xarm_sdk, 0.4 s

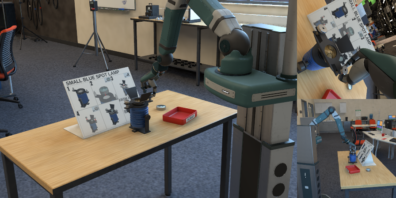R 215 -504 178, -21 -16 -97, 59 -81 1, 17, tips 15 25 124, 15 69 126, 6 45 63. Base. Camera 846 1191 745, -33 -89 -31, -94 35 -2
arm.set_servo_cartesian([215.1, -504.3, 178.4, 179.6, 15.1, 35.9])
arm.set_gripper_position(150)
arm.move_thumb(15.5, 25.3, 124.2)
arm.move_index(15.0, 69.3, 125.6)
arm.move_middle(6.3, 45.1, 62.5)
base.move(0.0, 0.0, 0.0)

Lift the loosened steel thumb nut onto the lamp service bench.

arm.set_servo_cartesian([213.7, -505.7, 179.2, 179.9, -11.6, -0.4])
arm.set_gripper_position(152)
arm.move_thumb(15.6, 25.0, 124.2)
arm.move_index(15.1, 68.5, 125.5)
arm.move_middle(6.3, 43.2, 70.7)
base.move(-0.1, 0.0, 0.0)
